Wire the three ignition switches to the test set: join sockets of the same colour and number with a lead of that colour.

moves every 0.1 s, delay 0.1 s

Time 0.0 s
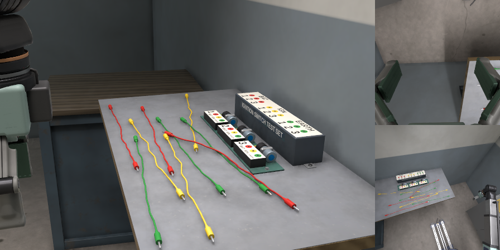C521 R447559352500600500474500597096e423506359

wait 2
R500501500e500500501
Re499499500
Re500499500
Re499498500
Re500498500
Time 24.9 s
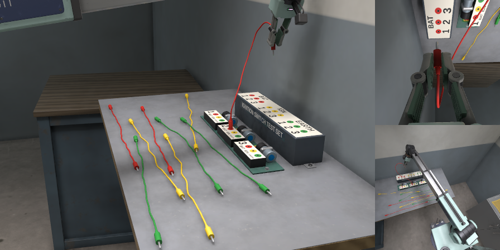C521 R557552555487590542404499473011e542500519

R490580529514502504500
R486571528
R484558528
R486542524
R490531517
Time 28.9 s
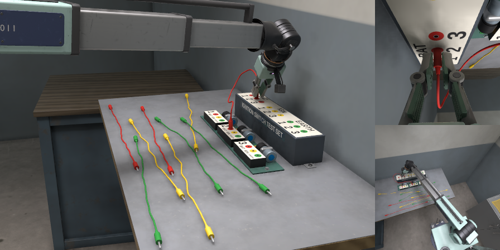C521 R551592571484582555403499474018e539542527

R500491499
R500480499
R500464500
R500453500
R500450500
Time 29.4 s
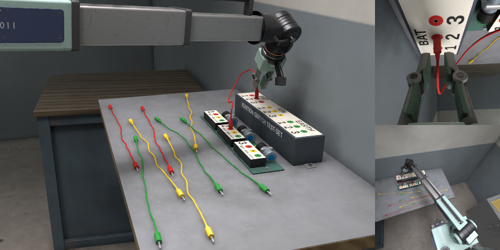C521 R551584571485582555403499474019e538538526

R500453500
R500463500
R500473500
R500484500
hold
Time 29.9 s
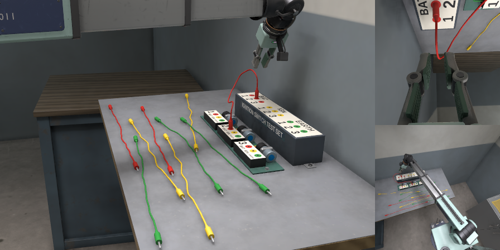C521 R551569571485582555403499474019e538522526

hold
hold
hold
R498488499
R495475496499500499500
R490463480494499498500
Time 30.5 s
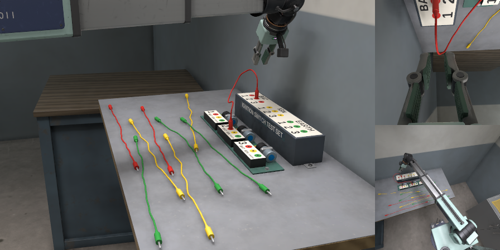C521 R551566571484582555403499474019e538520526

R486459462489499497500
R485467442483499496500
R485478428480499495500
R486491421477498494500
R487497417475498493500
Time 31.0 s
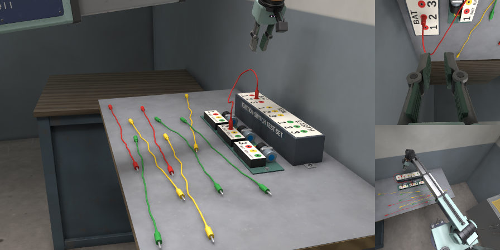C521 R546553552488591540404499473019e532504519

R488501416473497492500
R488503417472497492500
R488503417471498491500
R488503418470498491500
R488503418470498490500
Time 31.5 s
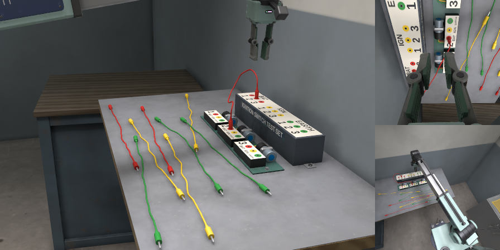C521 R541553519499600504405500470019e521499506

R488504418469497490500
R488507418469497490500
R488512419469497490500
R489525424470497490500
R490540433471498490500
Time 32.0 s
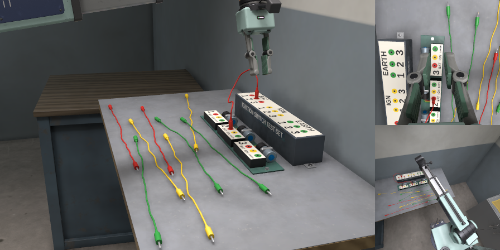C521 R536556487513593464406500467019e508504497

R492559452472498490500
R495573470473498491500
R497581487475497491500
R499583496478497492500
R499577500482497493500
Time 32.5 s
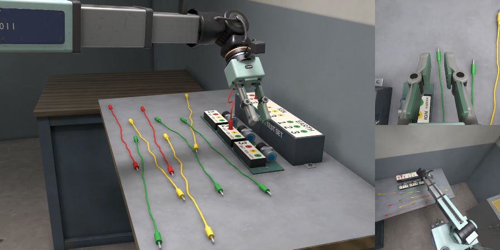C521 R534581471525571434407500464019e498533495

R499566501486498495500
R499551500491499496500
R499537500
R499522501498500499500
hold
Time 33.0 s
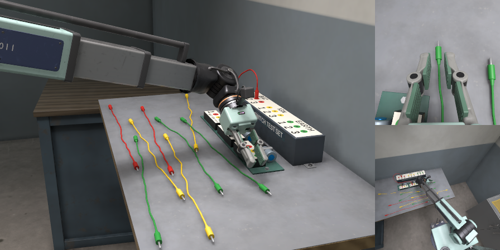C521 R533604471531558424407500463019e496563502

hold
hold
hold
R503505494
R505511488
R506517482500499500500
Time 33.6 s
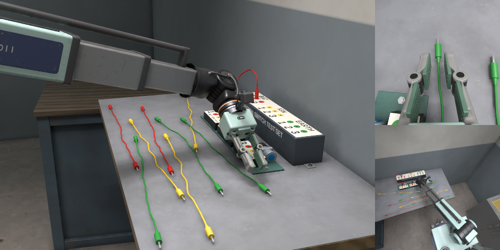C521 R534606471530557424407500463019e496565502

R507519481
R505519485
R504516489
R502511495
hold
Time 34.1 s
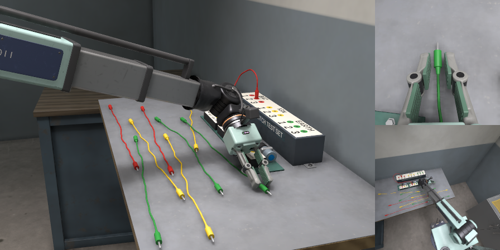C521 R536613464531557424408500462019e498571496

hold
R500502500500500500491
R500502500500500500491
R500502500500500500491
hold
R500502500501500500494
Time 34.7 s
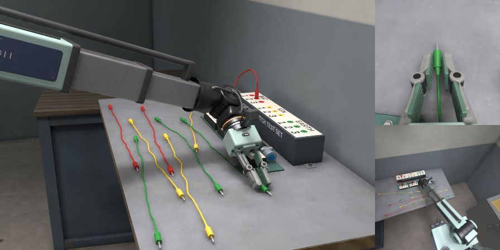C521 R536613464531557424408500462011e498573496

R500502500501499501494
R501502500501500501494
hold
R501502500500500500500
hold
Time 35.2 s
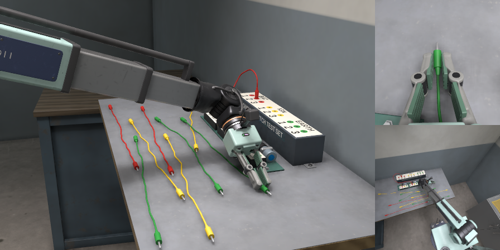C521 R536613464531557424408500462011e498572496

hold
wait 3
R501491500502502501500
R501480501505505502500
R500466503513514504500
R499458505521523505500
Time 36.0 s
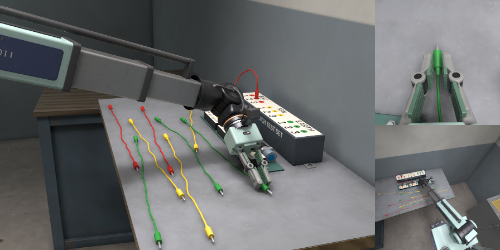C521 R536611464529559425407500463011e499570496

R500457507528531505500
R500458507532535504500
R499460508534536501500
R498462509534537498500
R496465511534537494500
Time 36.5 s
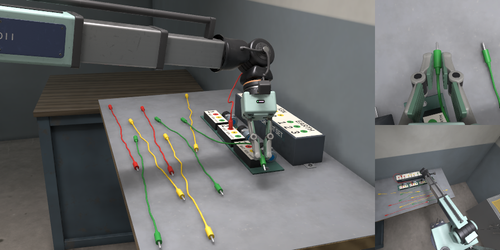C521 R536595467500584445400501502011e513544488

R495469514533537491500
R493474518532537487500
R492480522531537484500
R490487526529537481500
R489494530527536478500
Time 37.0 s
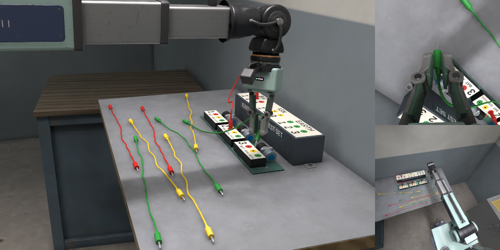C521 R534583472496599490414501552011e512526470

R488501533524536475500
R490508534522536473500
R495516533519536472500
R502524531515534472500
R511532525511526477500
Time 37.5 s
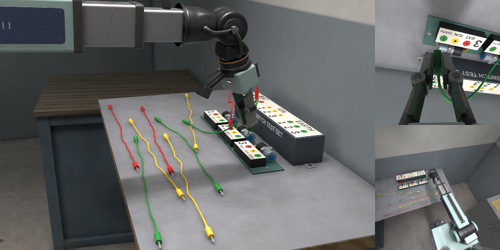C521 R530584485531593517451501587011e489529467

R517536518506517484500
R517534510
R513529505501504496500
R507518503
hold
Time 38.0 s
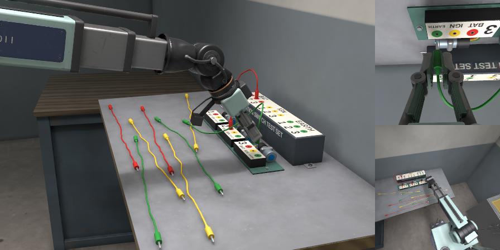C521 R535597492554583515474500597011e482544474

hold
R500501500
hold
hold
R500504500
R500507500
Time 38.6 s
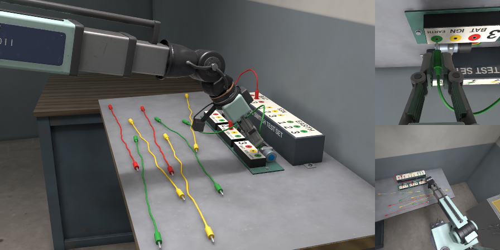C521 R536599492555582514475500597011e482547474

R500509500501500500500
R500508500
R500506500
hold
hold
